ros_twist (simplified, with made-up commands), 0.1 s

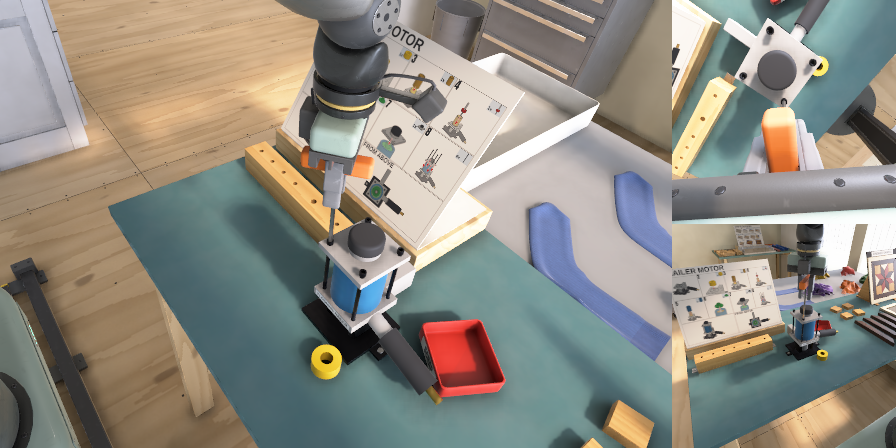R 499 -19 1090, 0 0 -100, -77 -63 0, 19. Camera 200 -342 1474, 49 51 -71, 78 -62 9

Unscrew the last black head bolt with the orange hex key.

twist: {linear: {x: -0.004, y: -0.002, z: 0.000}, angular: {x: -0.02, y: 0.01, z: 2.23}}
gripper: {position: 0.000}
